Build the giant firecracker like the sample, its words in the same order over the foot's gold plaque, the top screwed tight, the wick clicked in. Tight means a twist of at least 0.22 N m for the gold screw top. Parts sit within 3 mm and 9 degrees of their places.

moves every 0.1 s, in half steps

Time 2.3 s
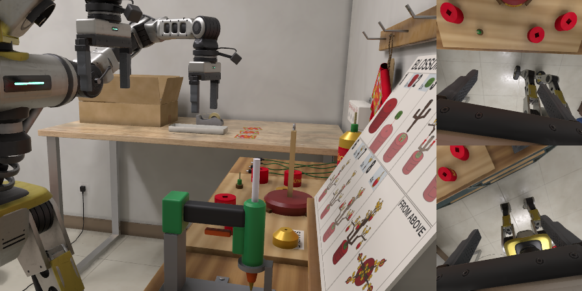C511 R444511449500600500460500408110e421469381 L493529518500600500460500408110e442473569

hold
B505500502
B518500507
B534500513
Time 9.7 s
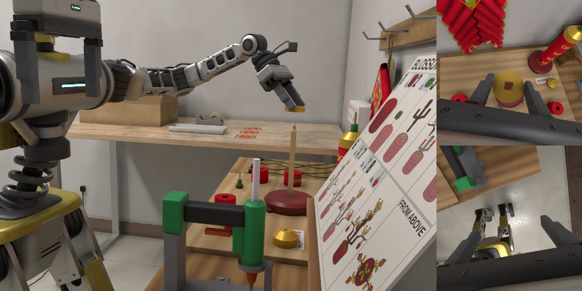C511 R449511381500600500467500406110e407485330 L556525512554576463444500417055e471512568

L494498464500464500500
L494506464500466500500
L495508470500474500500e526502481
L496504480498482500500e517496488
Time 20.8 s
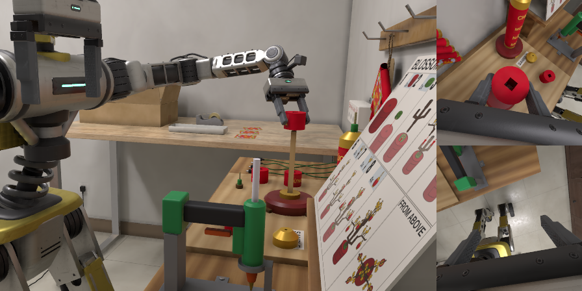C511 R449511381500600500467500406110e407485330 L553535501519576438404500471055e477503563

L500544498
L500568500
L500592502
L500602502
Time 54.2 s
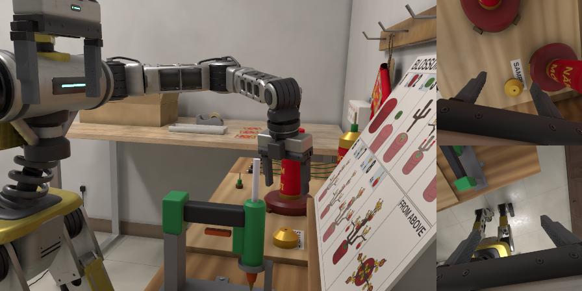C511 R449511381500600500467500406110e407485330 L541568457511599513577500436080e506505516

L492566428476500521500
L494550444479500514500
L496532462485500510500
L498516480
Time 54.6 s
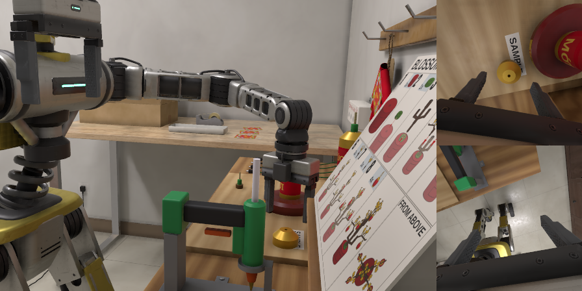C511 R449511381500600500467500406110e407485330 L540578446500600500577500436080e507513510

hold
hold
hold
hold
L500512500
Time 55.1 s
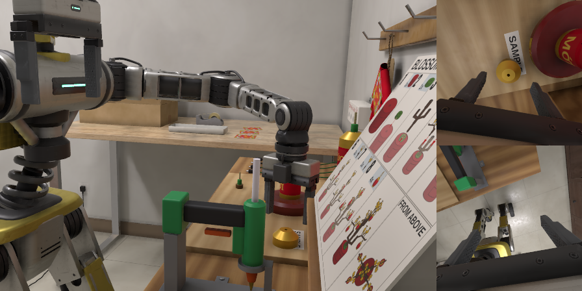C511 R449511381500600500467500406110e407485330 L540578446500600500577500436080e507514509

L498528500500500500496
L498546500
L500552502
L500544502
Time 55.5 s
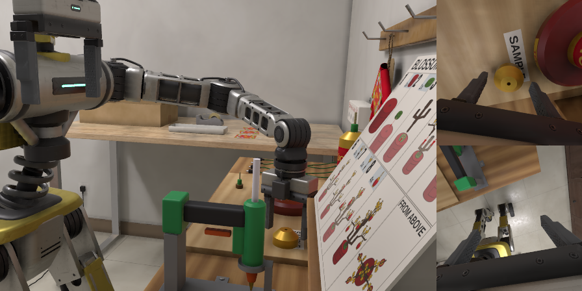C511 R449511381500600500467500406110e407485330 L540588446500600500577500436076e506518508

L500530500
L500516500
L500508500
hold
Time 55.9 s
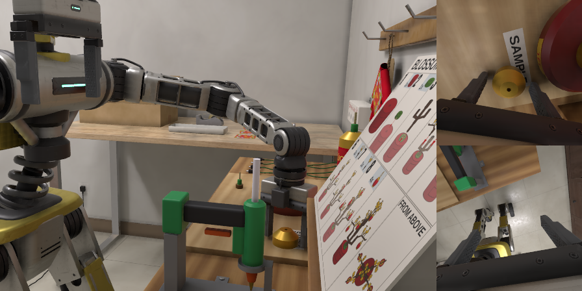C511 R449511381500600500467500406110e407485330 L540591446500600500577500436076e506521508

hold
L500500500500500500475
hold
hold
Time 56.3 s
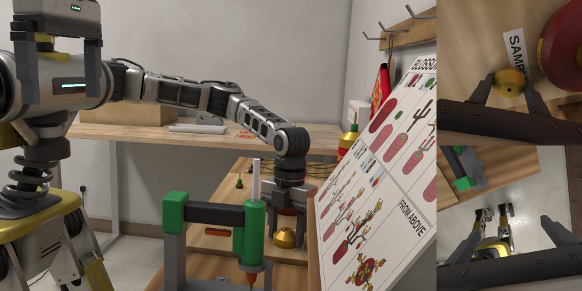C511 R449511381500600500467500406110e407485330 L540591446500600500577500436055e506521508

hold
L500496502
L500478502500498500500
L503456506500496500500e503472510
L508432523500486500500
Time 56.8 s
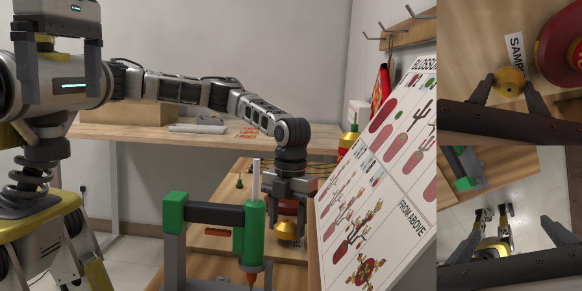C511 R449511381500600500467500406110e407485330 L540586446500600500578500437055e506518509

L516416541500474500500
L522412552500466500500
L522414556500462500500
L522416556500462500500
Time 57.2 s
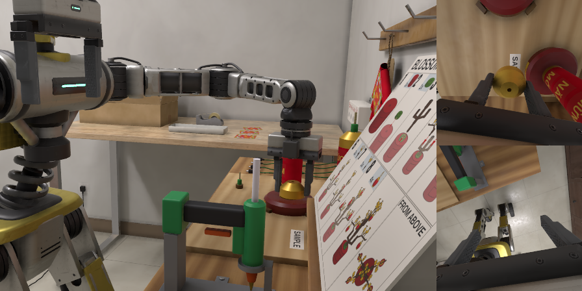C511 R449511381500600500467500406110e407485330 L545565459501600500592499461055e506509518

L522418556500462502500e491462533
L522420558500462502500e491462529
L522418558500462500500e489460527
L522420556500462500500
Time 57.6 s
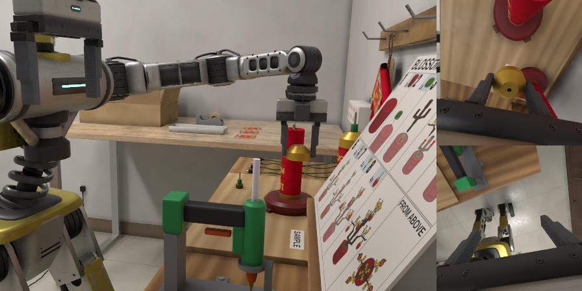C511 R449511381500600500467500406110e407485330 L550547471500600499600500490055e503501526

L520422558502462500500
L518428560502464500500
L514436561500464500500
L511446565500462500500
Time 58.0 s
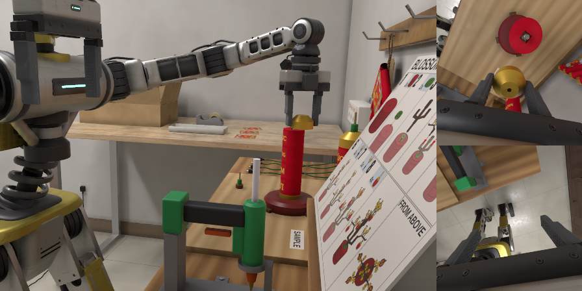C511 R449511381500600500467500406110e407485330 L553531485500600499598500519055e501495530

L507458570500462500500
L500474572500462500500
L494490573502464500500
L496512553502476500500
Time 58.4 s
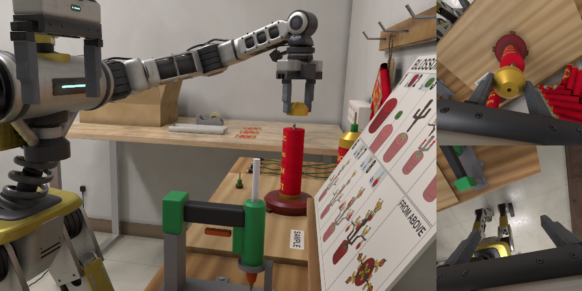C511 R449511381500600500467500406110e407485330 L553527501500600500589500545055e497494538

L497528526500488500500e489508525
L499522510
L500508502
hold
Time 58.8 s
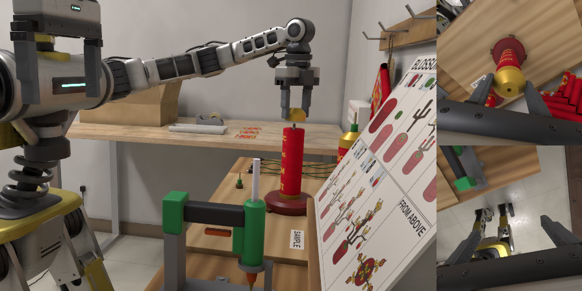C511 R449511381500600500467500406110e407485330 L553531503500600500588500548055e495495542

hold
L500506498
L498512498
L498514500
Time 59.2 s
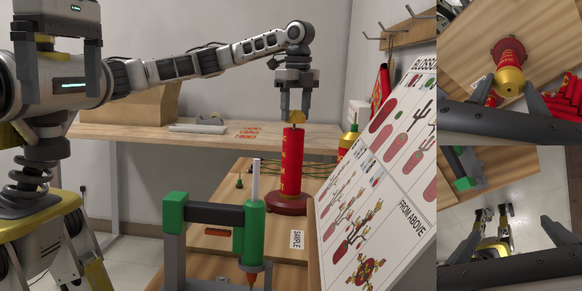C511 R449511381500600500467500406110e407485330 L552533503500600500588500548055e495496542

L500514500
L502512500
L500510500
L500508500
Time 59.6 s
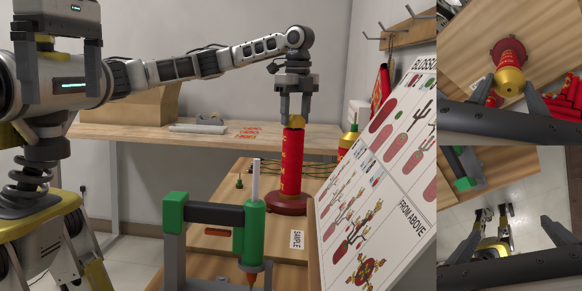C511 R449511381500600500467500406110e407485330 L553535503500600500588500548055e495497543

L500508500
hold
hold
L500502500500514500500
L500502500500536500500
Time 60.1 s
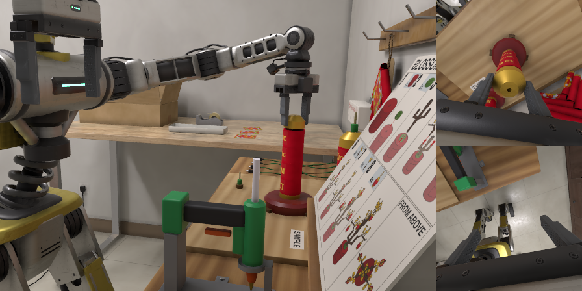C511 R449511381500600500467500406110e407485330 L553535503500600500590500544055e495497543

L500502500500568500500
L500502500500594500500
L500502500500606500500e500498500
L500502500500608500500
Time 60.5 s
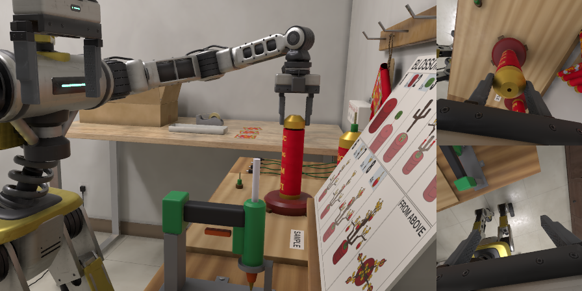C511 R449511381500600500467500406110e407485330 L552535503500600500598500481055e495498543

L502502500500608500500
L502502500500608500500
L502502500500608500500e498496500
L502502500500608500500
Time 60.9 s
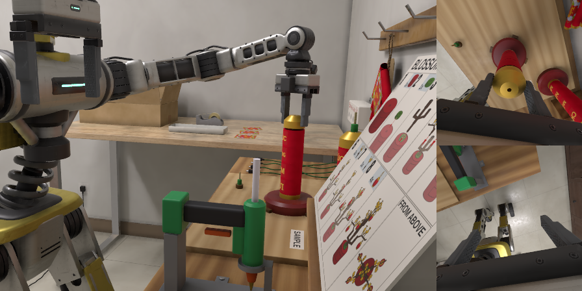C511 R449511381500600500467500406110e407485330 L552535503500600500553500415055e495498543

L502502500500608498500
L502502500500608498500
L502502500500608500500
L502502500500608500500e502498498
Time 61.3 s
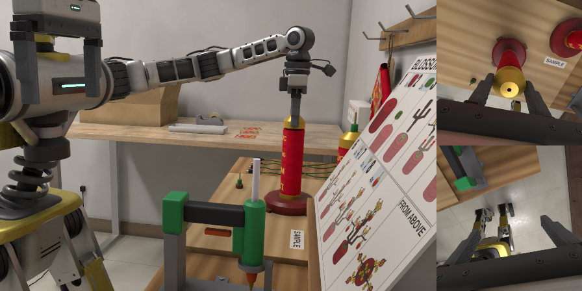C511 R449511381500600500467500406110e407485330 L552536503499600500473500404055e495499542

L502502498500608500500
L502502498500608498500
L502502498500608498500
L502502498500608500500e498496500
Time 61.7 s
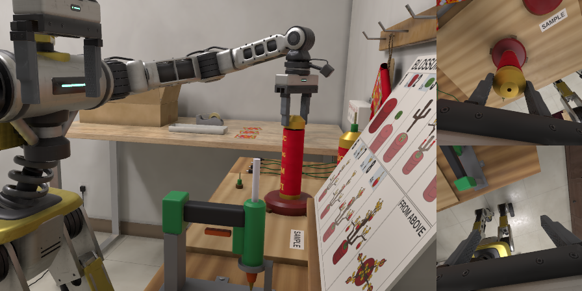C511 R449511381500600500467500406110e407485330 L552536503500600500411500454055e496499542

L502502498500608500500
L502502498500608498500
L500502498500608498500
L500502498500608500500
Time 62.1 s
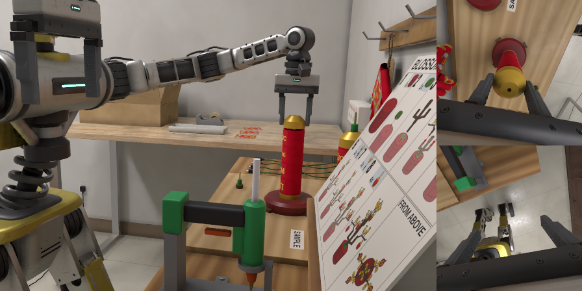C511 R449511381500600500467500406110e407485330 L553536503499600500403499525055e496499542

L500502498500608500500e500498500
L500502498500608498500
L500502498500610498500
L500502498500610500500
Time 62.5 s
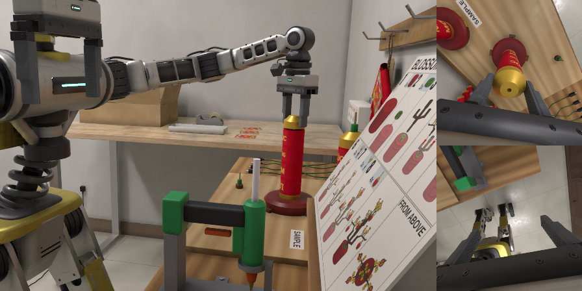C511 R449511381500600500467500406110e407485330 L553536503500600501462500593055e496499542

L500502498500608500500e500498500
L500502498500602500500
L500502500500578500500
L500502500500548500500
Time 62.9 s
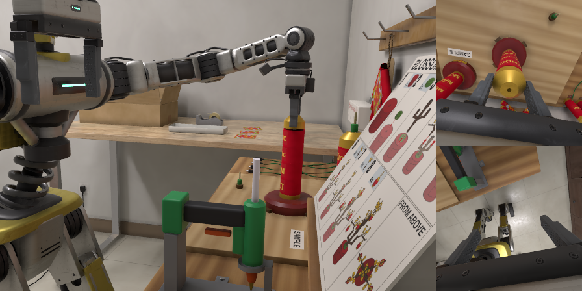C511 R449511381500600500467500406110e407485330 L553536503500600500528500596055e495499543

L500502500500524500500
hold
hold
L500500500500484500513
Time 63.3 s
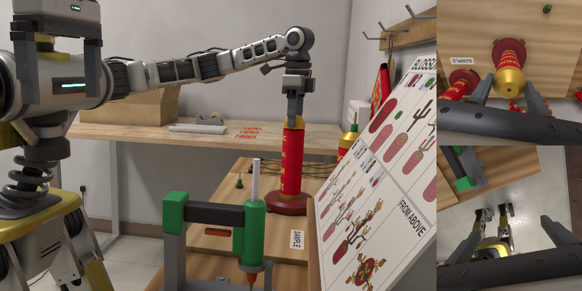C511 R449511381500600500467500406110e407485330 L553536503500600500543500590055e496500543

L500498500500464500500
L500498500500432500500
L500498500500406500500e498492500
L500500500500394500500
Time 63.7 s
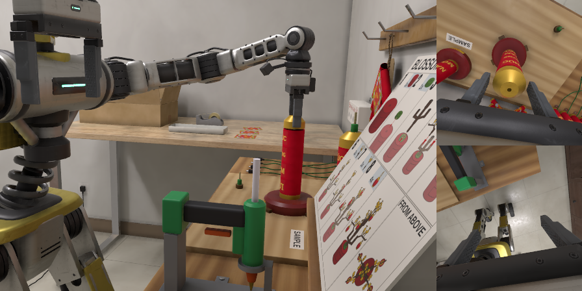C511 R449511381500600500467500406110e407485330 L553536503500600500496500600068e495499542

L500498500500392500500
L500500500500392500500
L500500500500392500500
L500500500500392500500e496494502
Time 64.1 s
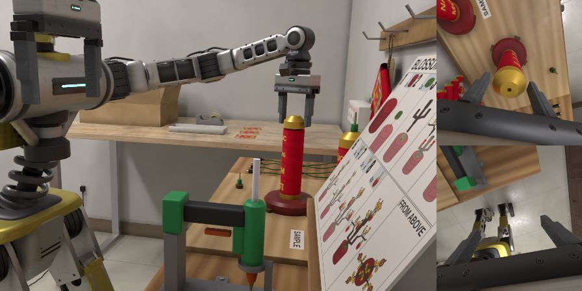C511 R449511381500600500467500406110e407485330 L553535503500600500424500565068e496499542

L500500500500392500500
L500500500500392500500
L500502500500392500500
L500500500500392500500
